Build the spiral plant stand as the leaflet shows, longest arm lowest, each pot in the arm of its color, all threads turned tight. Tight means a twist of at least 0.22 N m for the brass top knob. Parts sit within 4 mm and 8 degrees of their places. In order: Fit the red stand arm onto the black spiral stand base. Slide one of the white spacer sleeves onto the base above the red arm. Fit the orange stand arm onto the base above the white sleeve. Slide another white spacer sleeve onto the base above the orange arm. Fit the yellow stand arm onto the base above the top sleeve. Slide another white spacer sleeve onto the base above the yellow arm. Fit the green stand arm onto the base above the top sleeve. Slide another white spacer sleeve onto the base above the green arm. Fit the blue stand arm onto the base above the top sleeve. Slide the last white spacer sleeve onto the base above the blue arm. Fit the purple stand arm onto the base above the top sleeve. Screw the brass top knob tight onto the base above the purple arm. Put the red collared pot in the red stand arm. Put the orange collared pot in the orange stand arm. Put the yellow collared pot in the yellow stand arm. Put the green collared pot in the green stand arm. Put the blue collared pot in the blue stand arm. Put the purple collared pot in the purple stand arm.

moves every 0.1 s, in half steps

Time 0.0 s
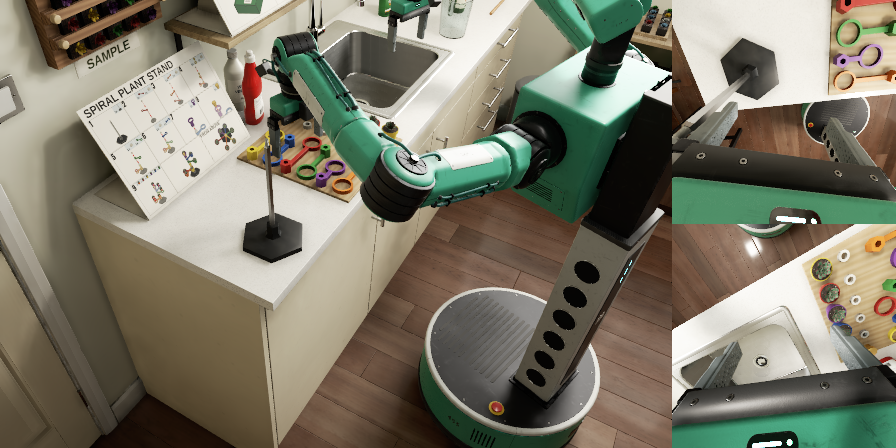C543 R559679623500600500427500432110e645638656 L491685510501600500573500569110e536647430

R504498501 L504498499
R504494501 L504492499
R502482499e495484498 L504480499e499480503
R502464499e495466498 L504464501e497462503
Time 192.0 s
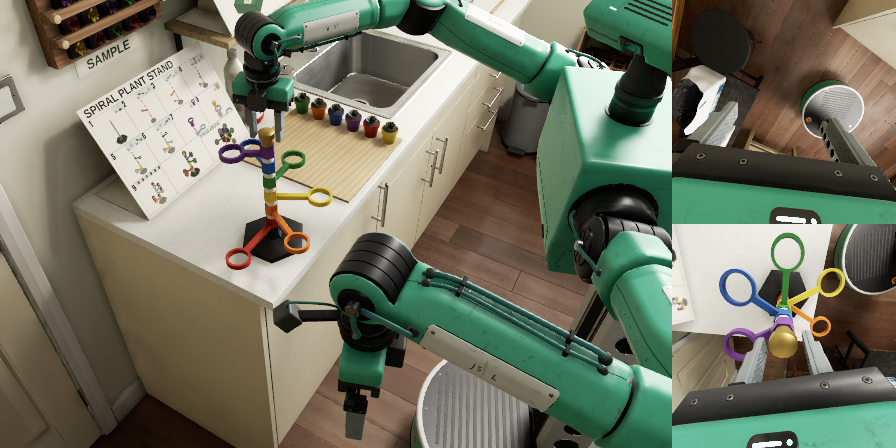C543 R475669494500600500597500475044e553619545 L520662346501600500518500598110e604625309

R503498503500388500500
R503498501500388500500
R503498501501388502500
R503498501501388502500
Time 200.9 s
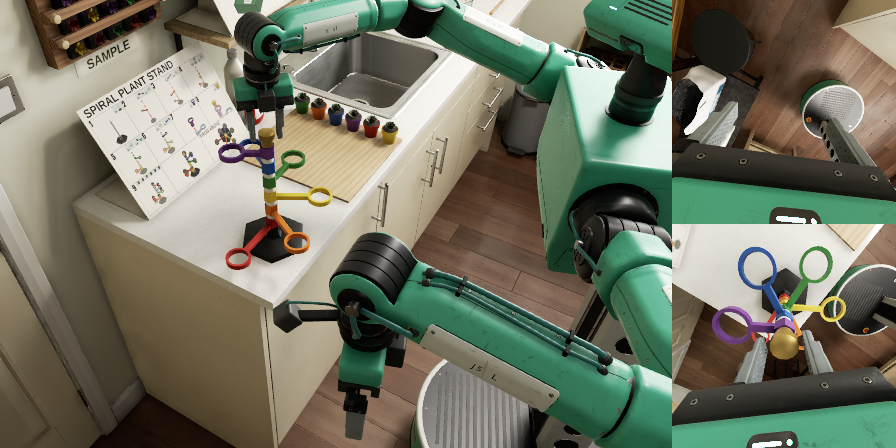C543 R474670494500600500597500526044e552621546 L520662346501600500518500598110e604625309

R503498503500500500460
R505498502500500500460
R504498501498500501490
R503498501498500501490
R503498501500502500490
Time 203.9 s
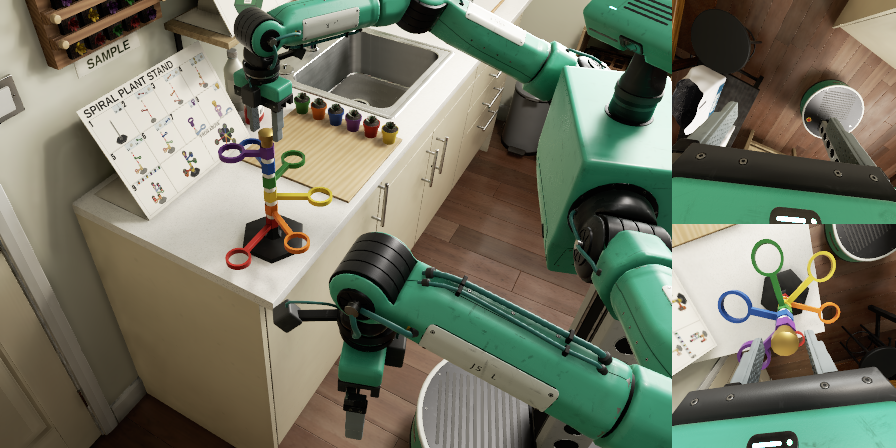C543 R475668494501600500582500442050e553617545 L520662346501600500518500598110e604625309

R525468542502490499500
R540488573506482498500
R553510596508476497518e531486582
R561528608509474495500
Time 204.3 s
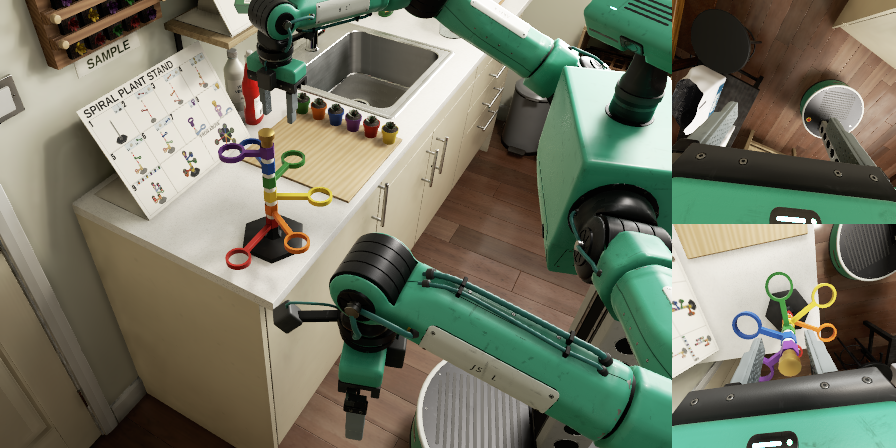C543 R482665507501600504588501453058e559613558 L520662346501600500518500598110e604625309

R561538608509472495500
R560546604509470497500
R558550605511468496500
R557554603511466496500
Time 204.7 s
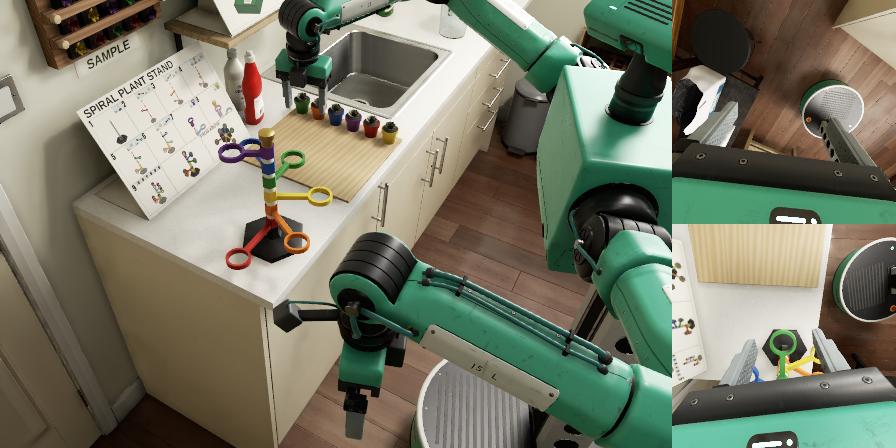C543 R495674530502599511596501473068e569615578 L520662346501600500518500598110e604625309

R557558601511466496500
R554562600514464497500
R554564598515464499500
R554564598513466500500e557524565
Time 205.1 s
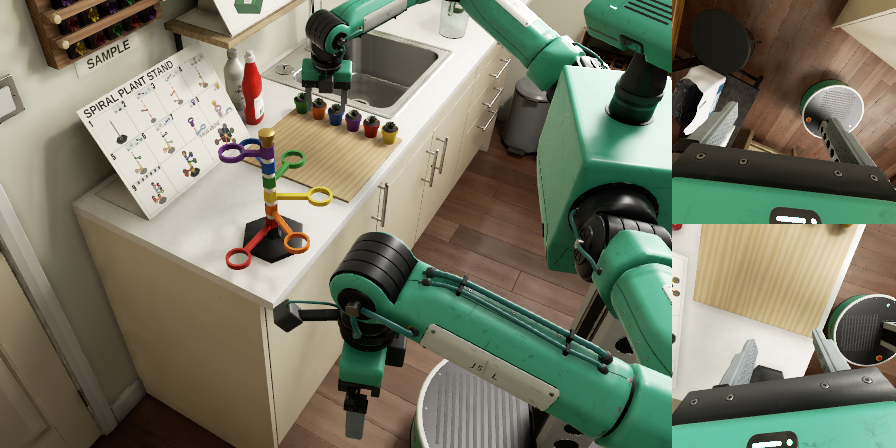C543 R506687550500598521600500499068e580621594 L520662346501600500518500598110e604625309

R554562598511468500500e563526565
R554560598511470502500e564530562
R554560598511472502500e568536561
R552560598510474503500e573538557
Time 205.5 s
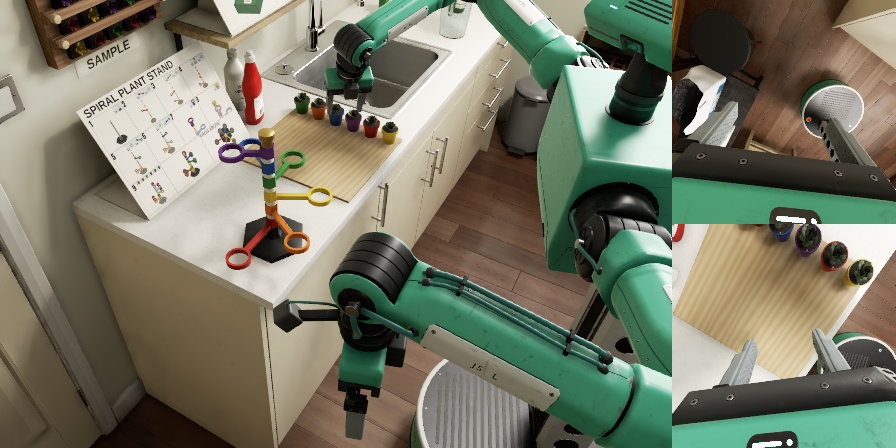C543 R517701571493596528598501522068e595627608 L520662346501600500518500598110e604625309

R552560600507474502500e579546555
R554558598507474502500e585564555
R554558598510476503500
R549554591508478506500e588560539
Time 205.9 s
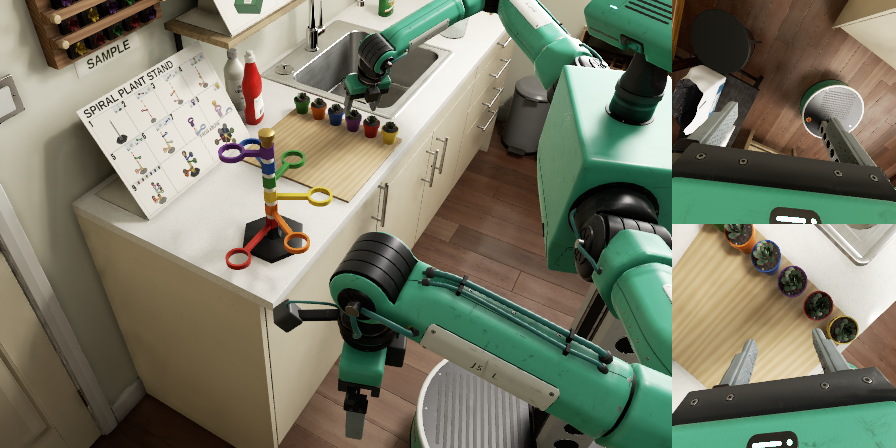C543 R529714591486594532592500540068e614639620 L520662346501600500518500598110e604625309

R543546580506480504500e583556530
R533532558505486502500
R522520537504492501500
R510508516503496501500
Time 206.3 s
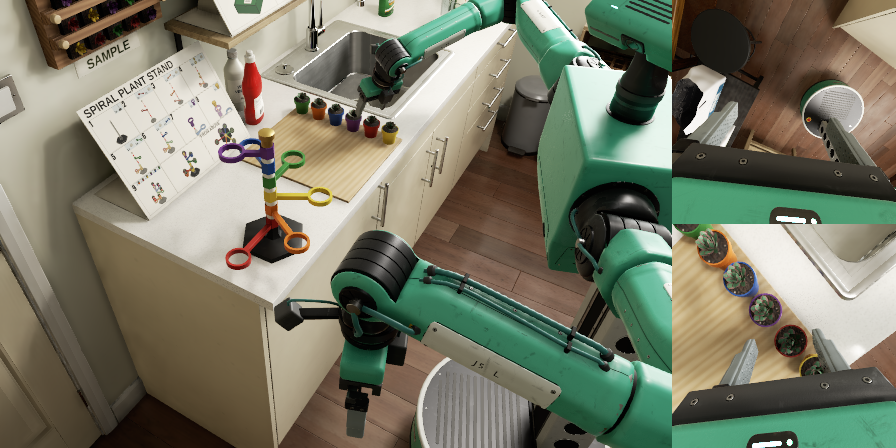C543 R536722605481592533587500550068e628647624 L520662346501600500518500598110e604625309

hold
R502498499
hold
hold
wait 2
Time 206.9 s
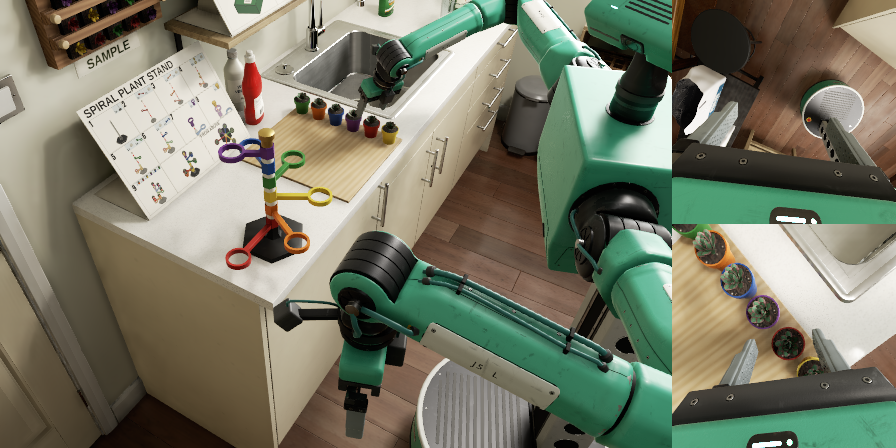C543 R536722605480592534586500550068e629647624 L520662346501600500518500598110e603625309

R499498498
hold
hold
hold
R504508501
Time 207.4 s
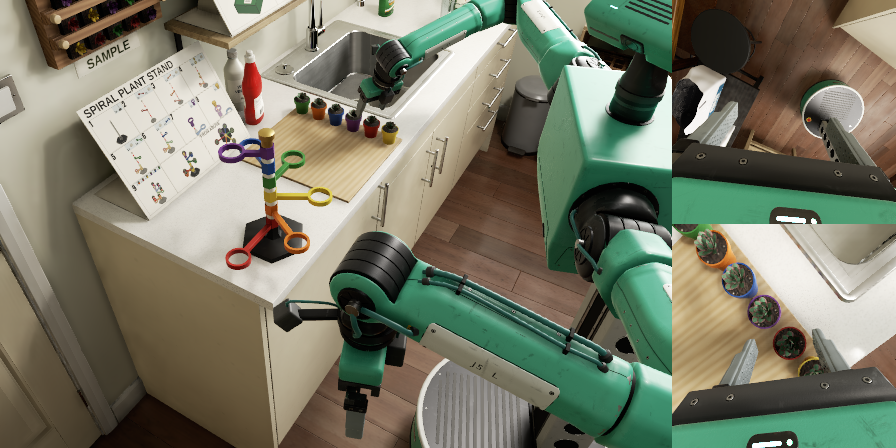C543 R536722605480592534586500550068e628647624 L520662346501600500518500598110e603625309

R506518500
R508532499
R508542499
R506538500
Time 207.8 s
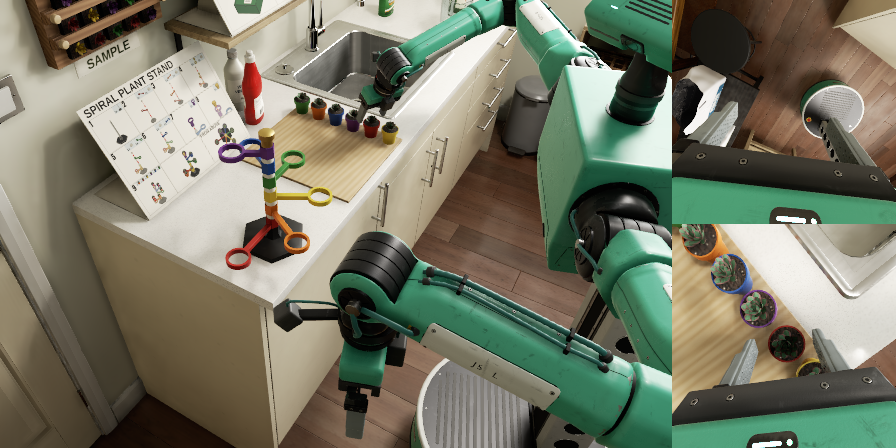C543 R537728605480592534587500550068e628649624 L520662346501600500518500598110e603625309

R504526499
R502512499
hold
hold
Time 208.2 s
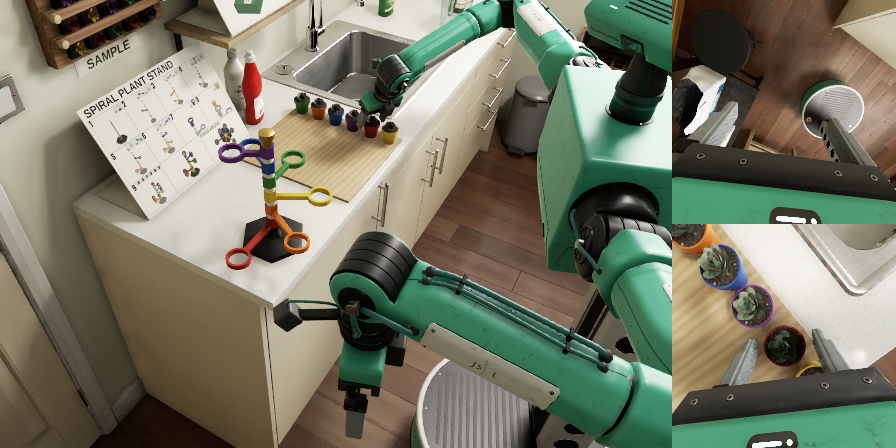C543 R537732605480592534587500550068e627650624 L520662346501600500518500598110e603625309

hold
R502498499500500500479
hold
hold
R503498501500500500497
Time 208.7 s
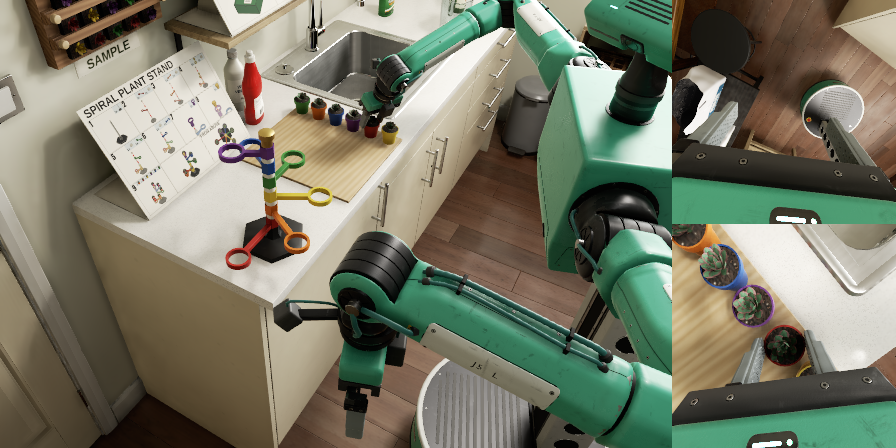C543 R537732605480592534587500550049e627650624 L520662346501600500518500598110e603625309

R503490501
R503476501
R501450497
R500418494e508478499
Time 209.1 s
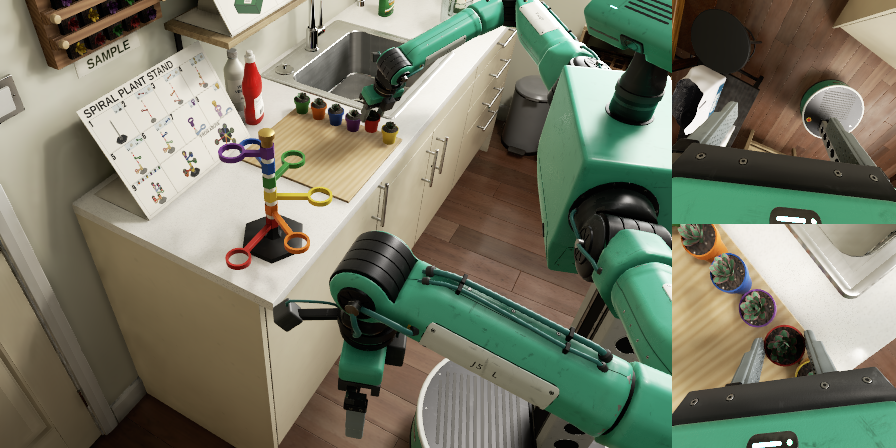C543 R537727605481592534587500550049e628649624 L520662346501600500518500598110e603625309

R495396479e499466496
R489390457500498500500
R478402431500496500500
R470424409499494498500
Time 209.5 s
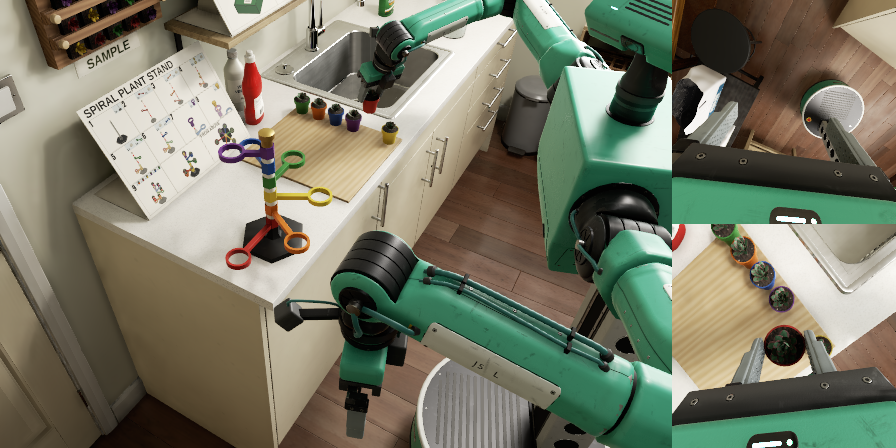C543 R534706596480592533586500551049e625642623 L520662346501600500518500598110e603625309

R467448393501494497500
R463466384502494499500e401456461
R464482379500494500500e399460453
R464494379498494501500e398466445
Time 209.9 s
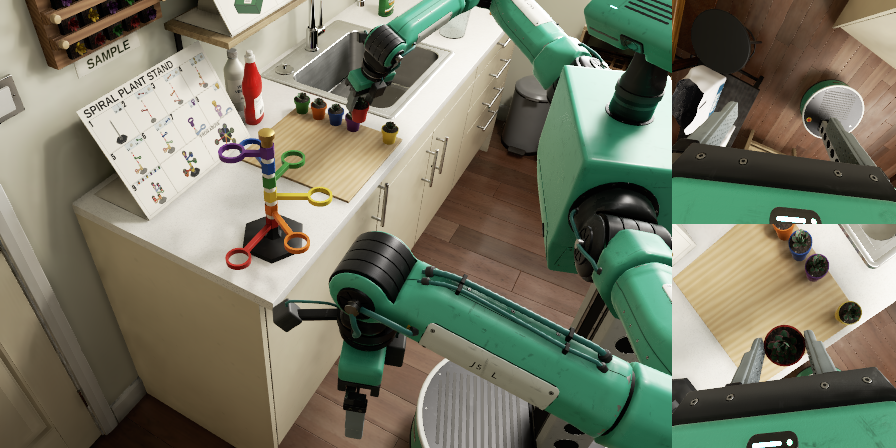C543 R524698569479592533583499556049e606633615 L520662346501600500518500598110e603625309

R464500379498494501500e397474437
R462500380500492500500e400478432
R462498380500490500500e404484426
R462496380498488501500e411486421
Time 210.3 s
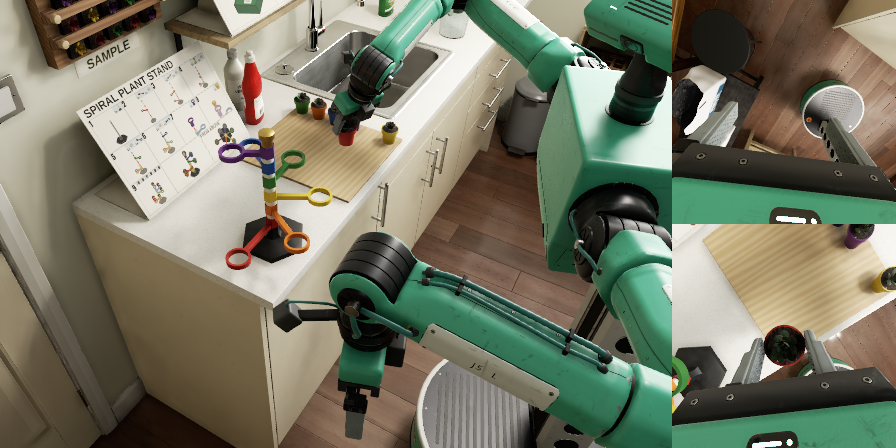C543 R515698543477592532579499561049e584628601 L520662346501600500518500598110e604625309

R462492380498486501500e418488417
R462488380499484503500e423490413
R462482380499480503500e430492410
R461476382500478500500e439490411
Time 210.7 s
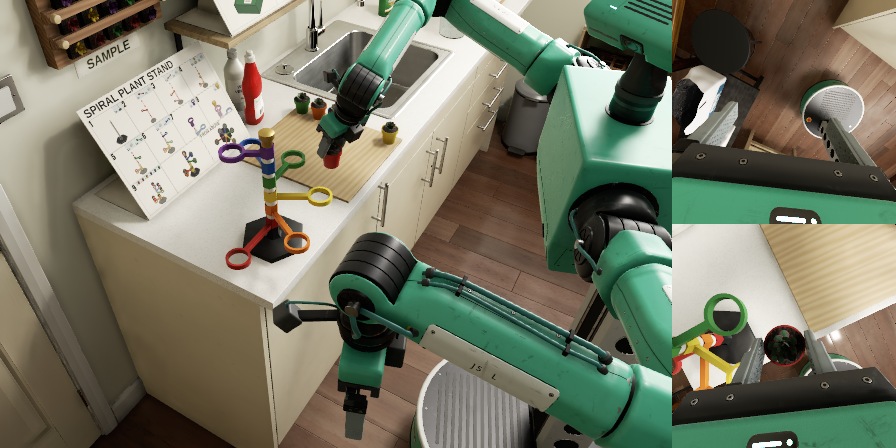C543 R506695517473592528571500570049e568625583 L520663346501600500518500598110e604625309

R459472383500474500500e445494409
R457468384498470501500e454492412
R452476388498466501500
R441492392499466503500
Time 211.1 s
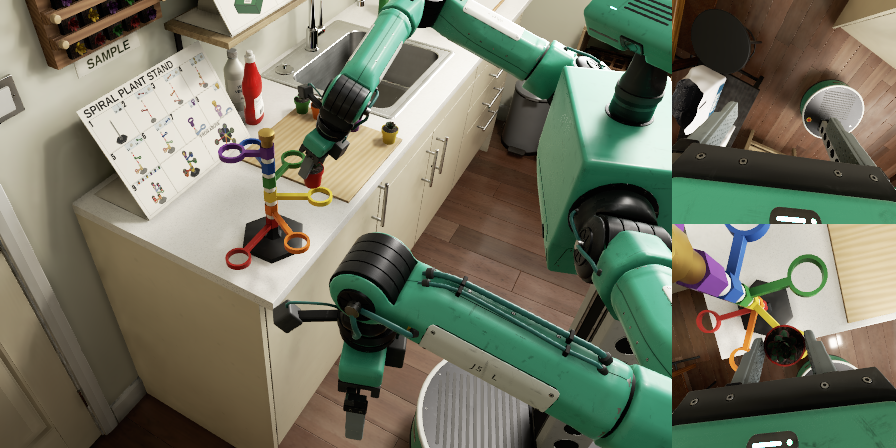C543 R495690492468592521554499584049e557624564 L520662346501600500518500598110e604625309

R431518401499468503500
R424538410499472503500
R420556424500474500500
R420568435500476500500
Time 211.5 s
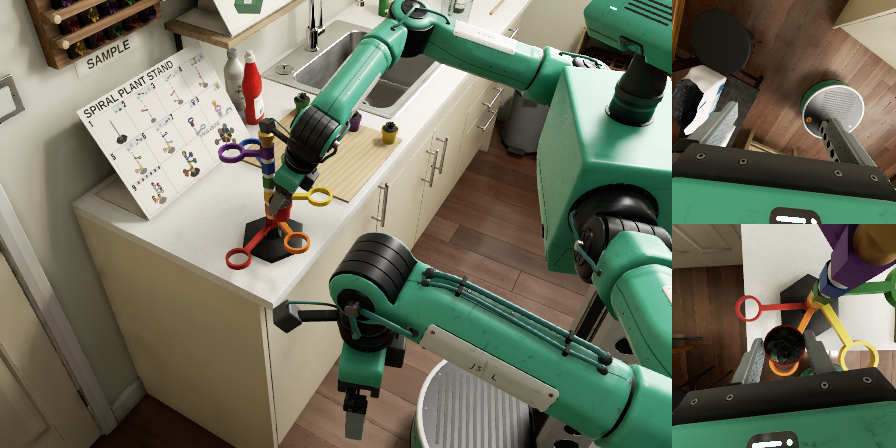C543 R478699474465593514536499593049e549632546 L520663346501600500518500598110e604625309

R422574447499480503500
R428572458499484503500
R443562469499488503500
R462542482499492503500
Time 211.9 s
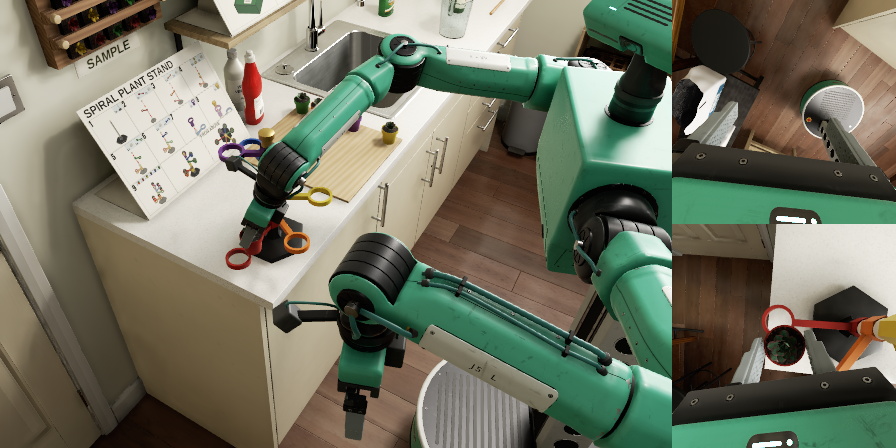C543 R464714464463592510525500597049e544645531 L520663346501600500518500598110e604625309

R478522493
R492506503501498502500
R501500504
hold
hold
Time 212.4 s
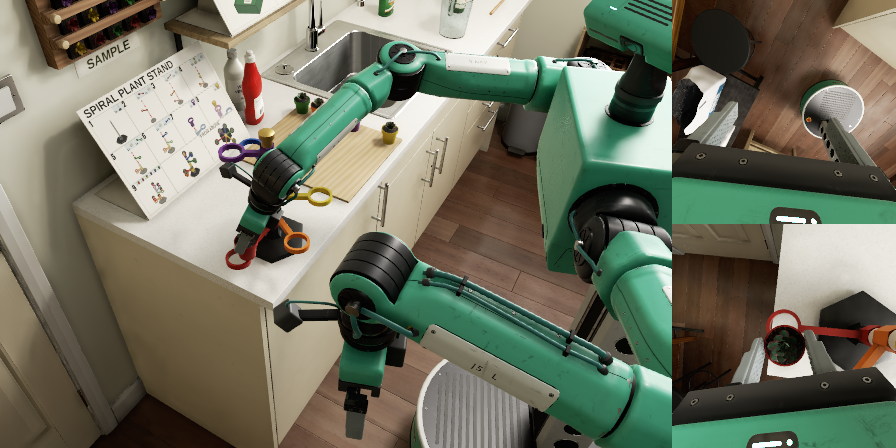C543 R462716464462592510524500597049e544648528 L520662346501600500518500598110e604625309

hold
hold
R504498505
hold
hold
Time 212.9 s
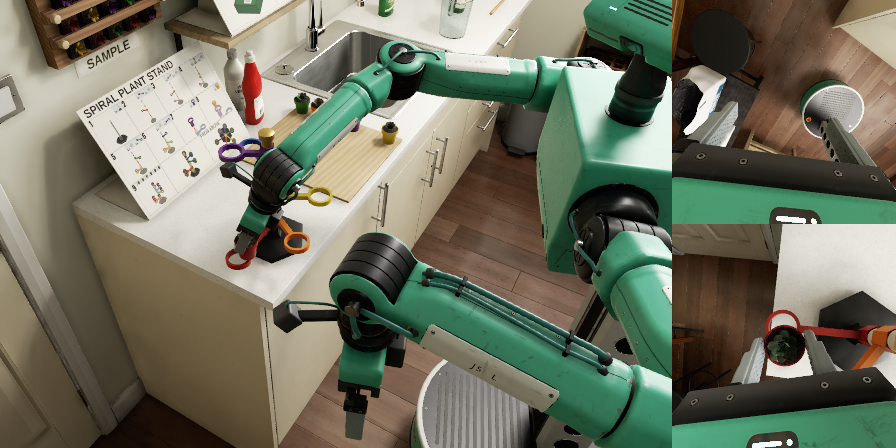C543 R462716464462592510524500597049e544648528 L520662346501600500518500598110e604625309

hold
R488500502
R474504505
R476516504
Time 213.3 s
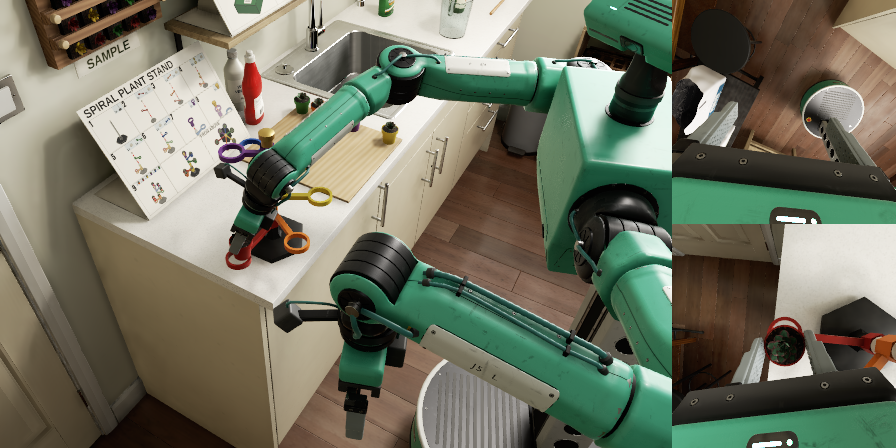C543 R459717465463592510524500597049e544650526 L520662346501600500518500598110e604625309

R484524503
R494536502
R499538503
R503532503
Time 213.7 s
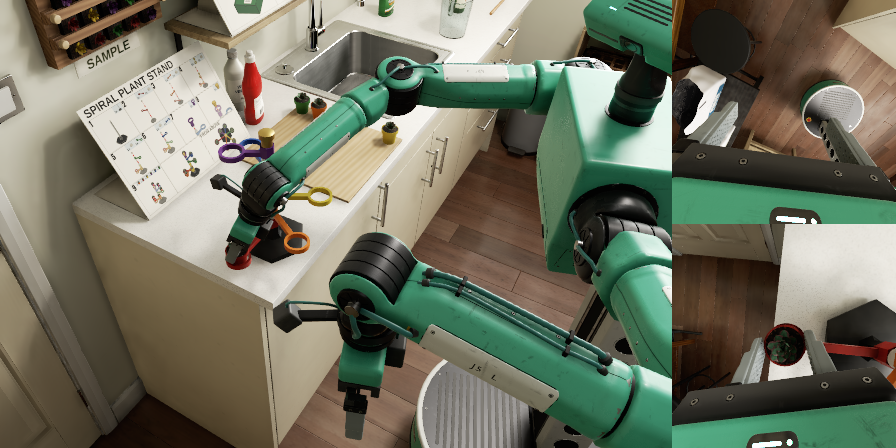C543 R457725465463592510524500597049e544655523 L520662346501600500518500598110e604625309

R505522502
R503510501
R503502501
hold
hold
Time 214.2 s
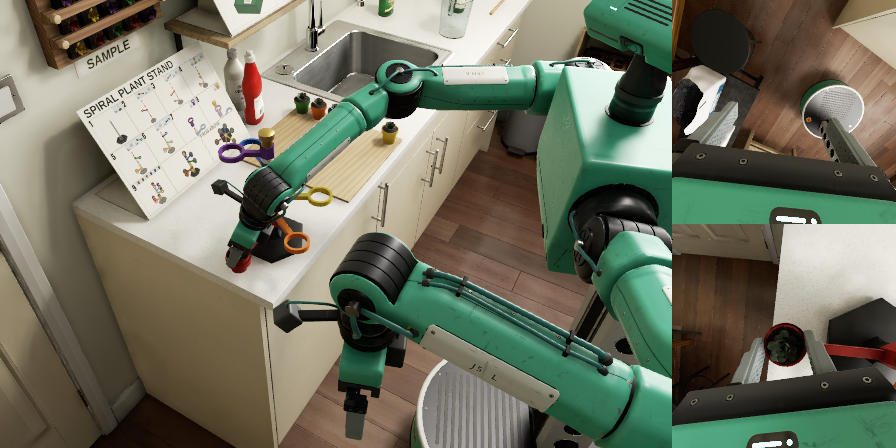C543 R457727465462592510524500597049e544656523 L520662346501600500518500598110e604625309

R503498501498500501512
hold
hold
hold
R503490503
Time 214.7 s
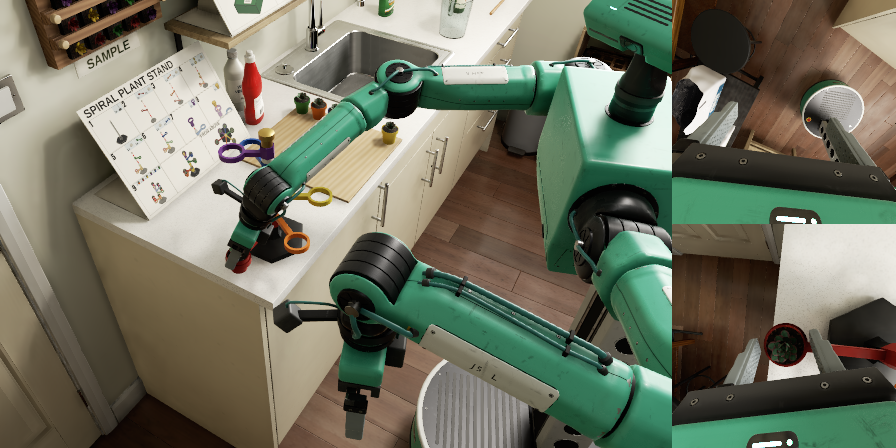C543 R457727465462592509524500597061e544657523 L520662346501600500518500598110e604625309

R503474503
R508444504
R513410506500502500500
R531392515501508497500
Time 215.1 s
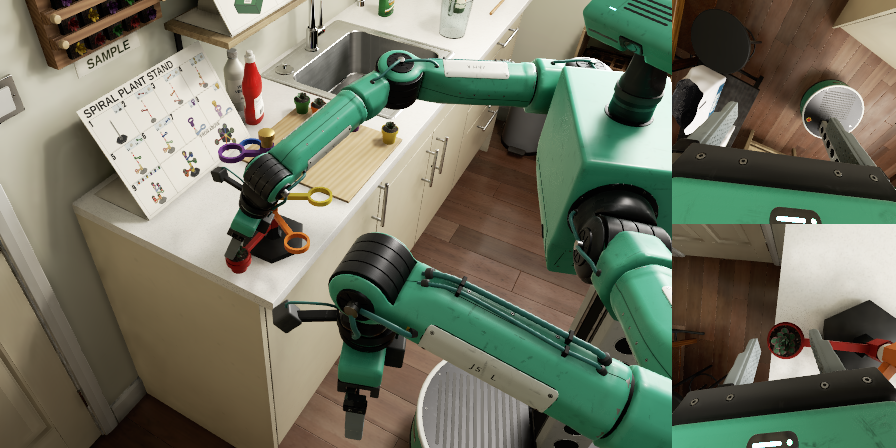C543 R458716465462592509525500597061e544650526 L520663346501600500518500598110e604625309

R559398524500514494500e507430538
R589420535497522492500e514430563
R613448545497528491500
R629474552495532487507
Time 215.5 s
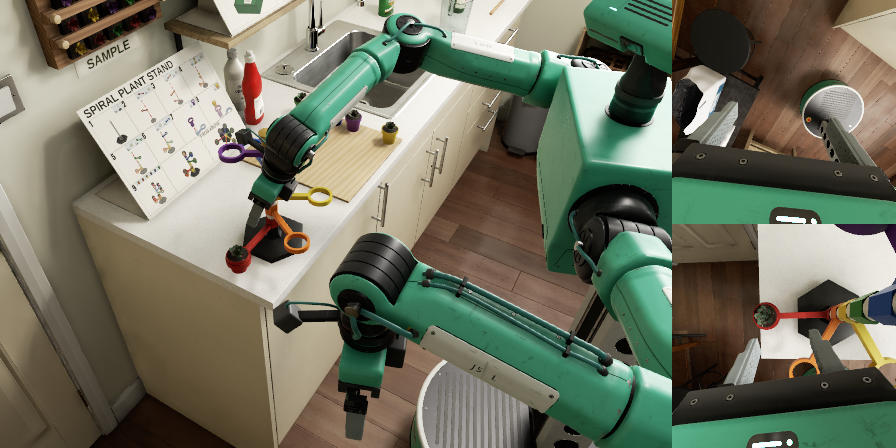C543 R474700471468594513538500592061e547635539 L520662346501600500518500598110e604625309

R632494555493534487500
R624506564493536487500
R615506580493536486500
R597500600493536486500
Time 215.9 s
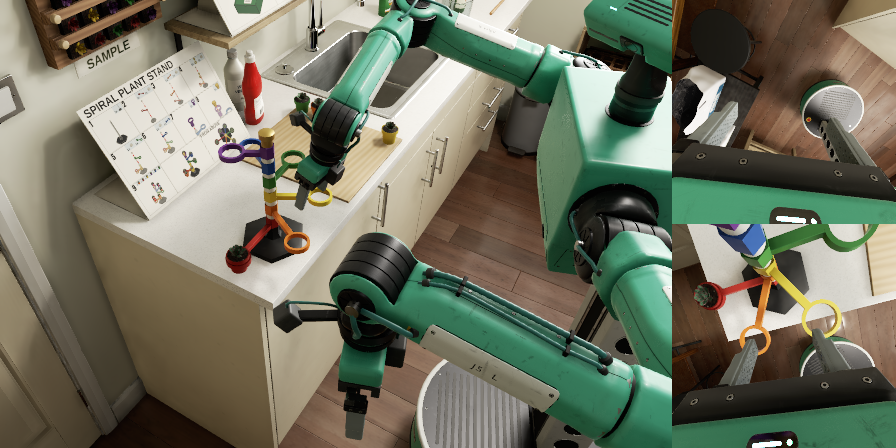C543 R500699484479597515560501580068e553631558 L520662346501600500518500598110e604625309

R573492616492536488500
R545484628492532490500
R519480633492528490500e561498600
R499478634493524492500
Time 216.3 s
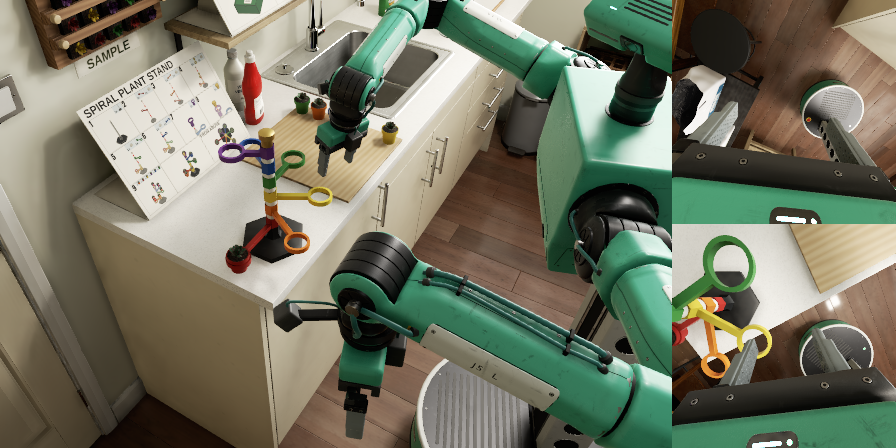C543 R510696509489599513577500564068e565631581 L520662346501600500518500598110e604625309

R483476633494522494500
R475482634494520496500
R474490632496518495500
R477500633496516495500
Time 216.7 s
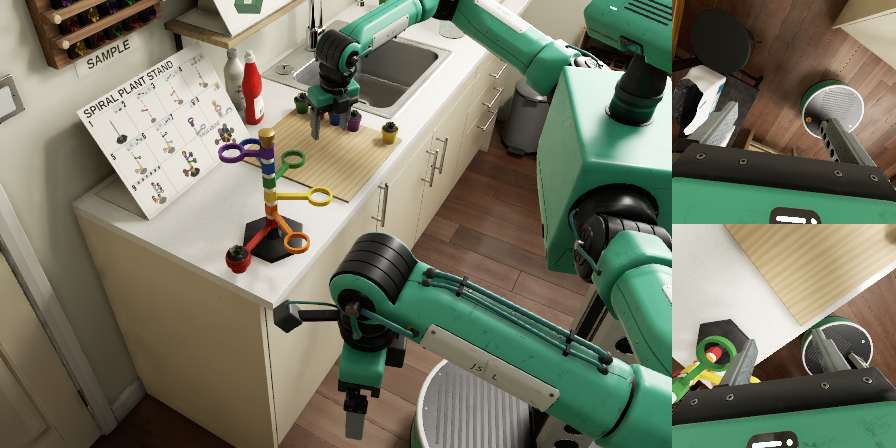C543 R506693537495599509585500552068e577633596 L520662346501600500518500598110e604625309

R481510634495516498500e543516544
R485520632496516499500
R485526632497514499500
R486534630497512497500
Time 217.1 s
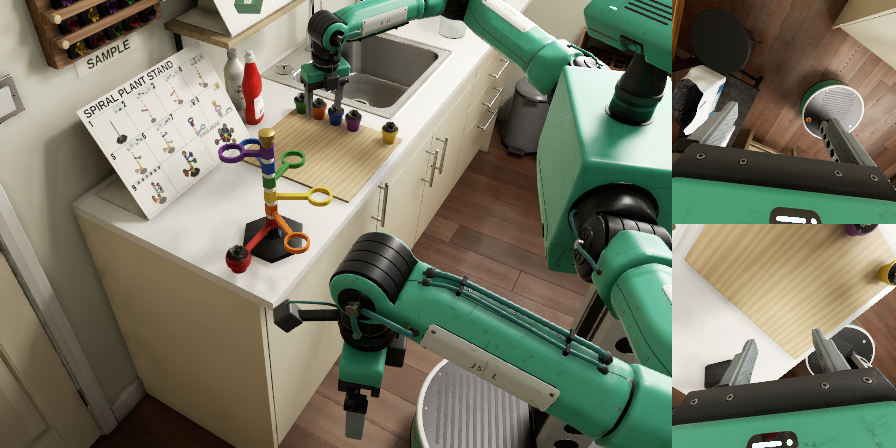C543 R502697565497600506591500542068e586638605 L520662346501600500518500598110e604625309

R488538627496512499500
R490544627496512499500
R491548626497512499500e513524512
R493552625497510499500
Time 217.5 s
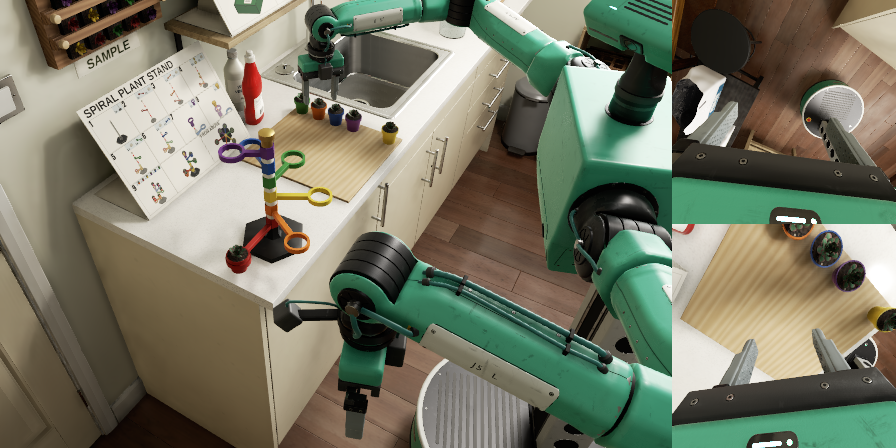C543 R500706592500600502594499534068e592644610 L520662346501600500518500598110e604625309

R494552621498510501500
R496554616498510501500
R496554609498508501500
R496544591498506501500
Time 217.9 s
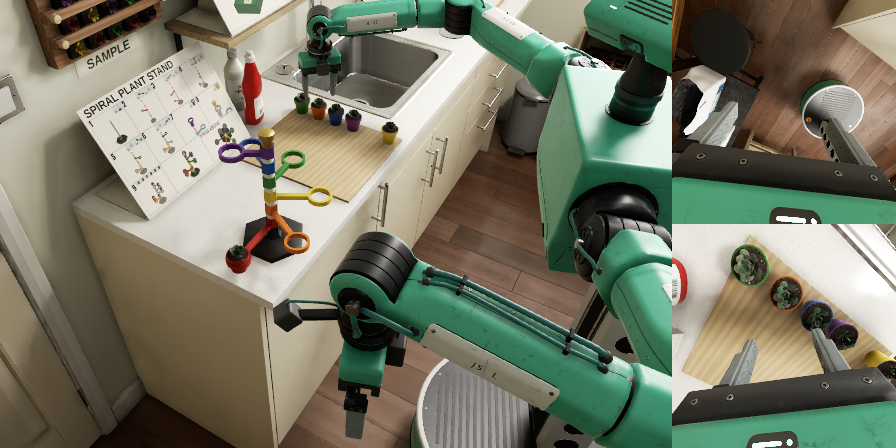C543 R499716614500600500596500528068e592650611 L520662346501600500518500598110e604625309

R496530561500504500500
R498514530
R501504508
hold
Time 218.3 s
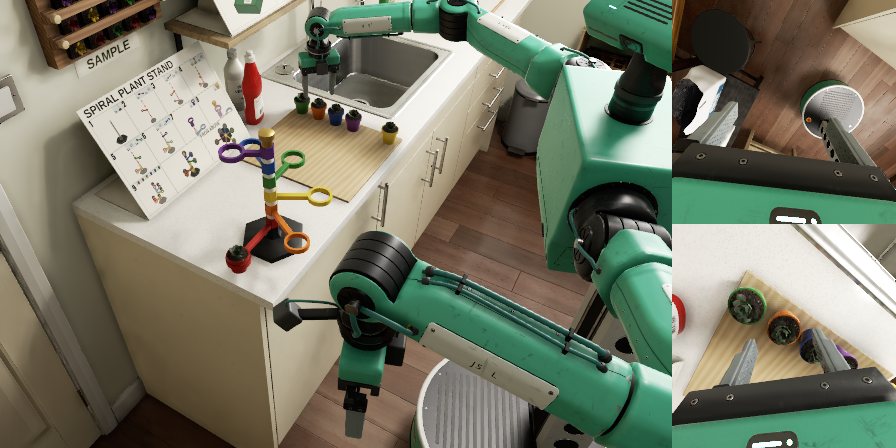C543 R499723626500600500597500526068e590653610 L520662346501600500518500598110e604625309

hold
hold
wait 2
R501498497
hold
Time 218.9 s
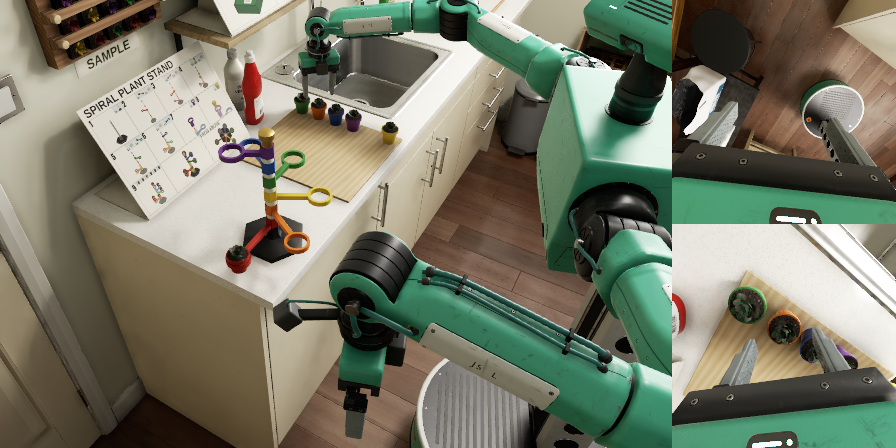C543 R499722626500600500597500526068e590653610 L520662346501600500518500598110e604625309

hold
hold
R502508499
R502520499
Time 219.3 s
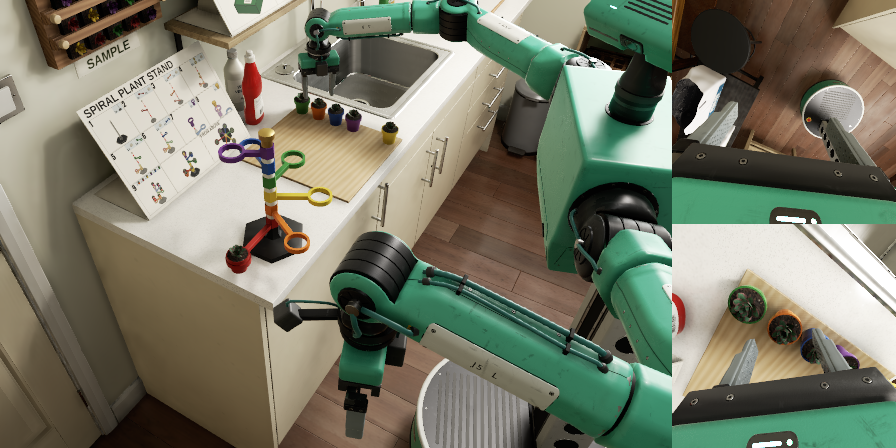C543 R498723625500600500597500526068e589654609 L520662346501600500518500598110e604625309

R504534499
R504544501
R503540501
R503524501
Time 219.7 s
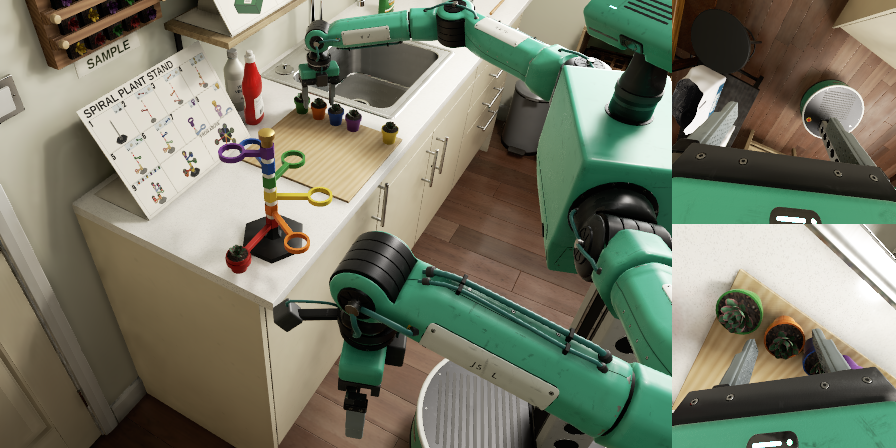C543 R499731625500600500597500526068e589657609 L520662346501600500518500598110e604625309

R502510499
hold
hold
hold
R502498499500502500479
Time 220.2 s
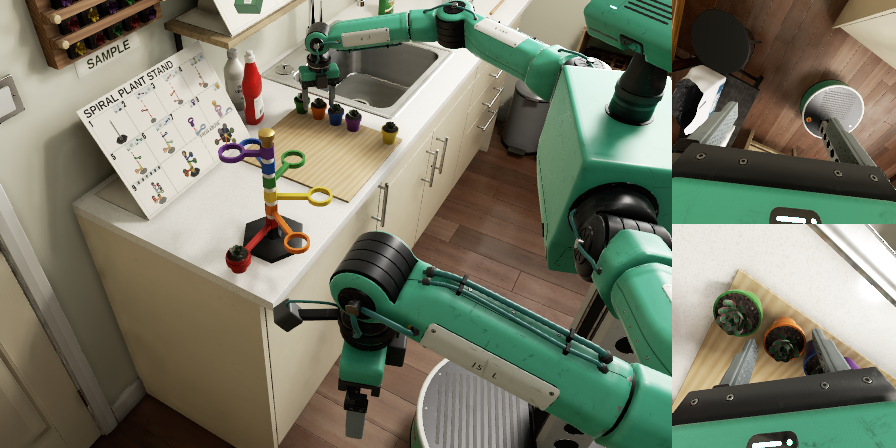C543 R499733625500600500597500526068e588658609 L520662346501600500518500598110e604625309

hold
hold
hold
R503496501
R503482501500500500497
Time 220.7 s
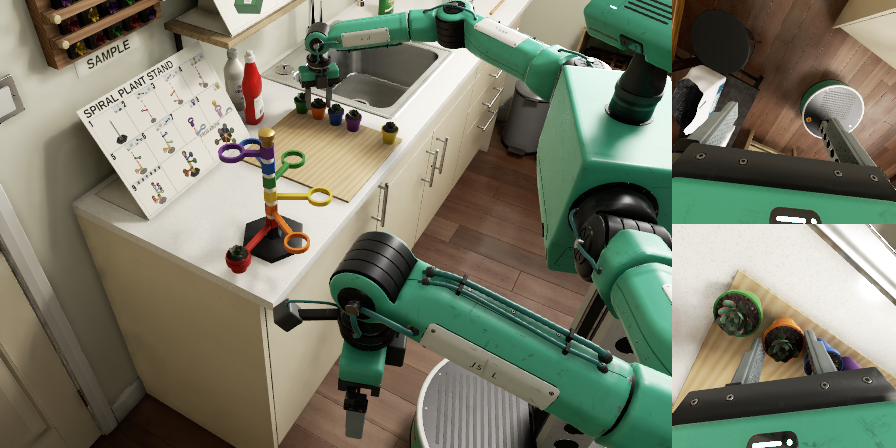C543 R499733625500600500597500525049e588658609 L520662346501600500518500598110e604625309

R502462499500500500497
R503430497500500500497
R507402489e512456504
R515386469e518446509
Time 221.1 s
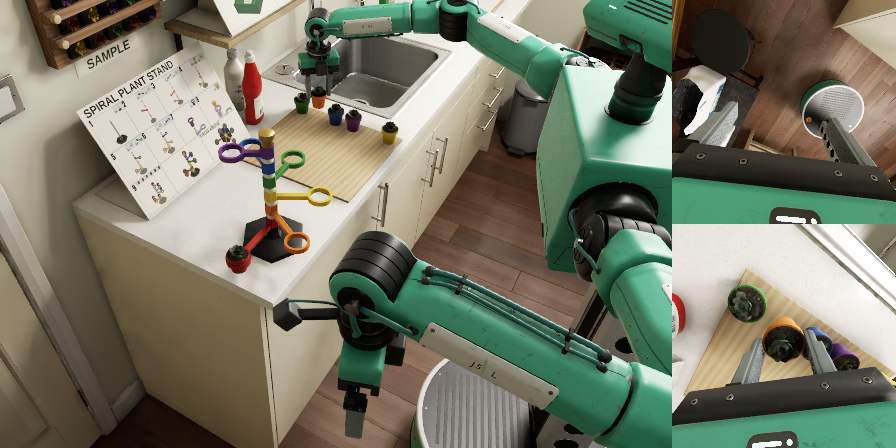C543 R499720625500600500597500525049e590652610 L520662346501600500518500598110e604625309

R522390448e525448510
R532410421500502500500
R538432398498504501500
R544462383498504501500
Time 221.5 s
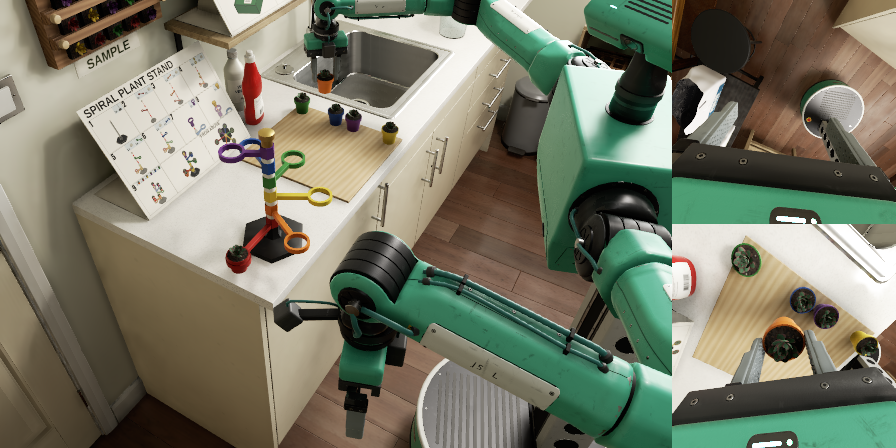C543 R504701609500600500597500524049e598643613 L520662346501600500518500598110e604625309

R544482378499504498500
R548498377499504498500
R547506375499504498500e499492498
R547506375498504501500e492492494
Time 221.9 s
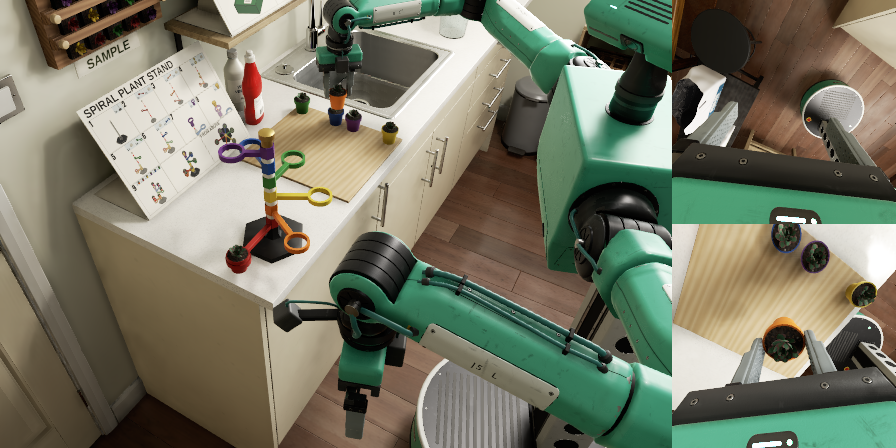C543 R513699583500600501598500521049e601641615 L520662346501600500518500598110e604625309

R550504376498504501500e486488490
R554500377497504499500
R556496376497504499500
R555490379497506499500
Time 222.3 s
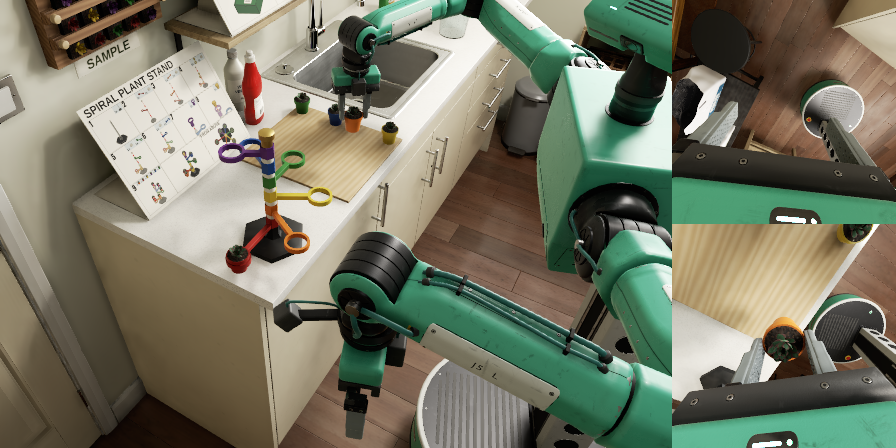C543 R523699557500600500598500518049e598639613 L520662346501600500518500598110e604625309

R557488380
R561482383500504500500
R563476383500506500500e453470462
R553474380499506498500e442464449
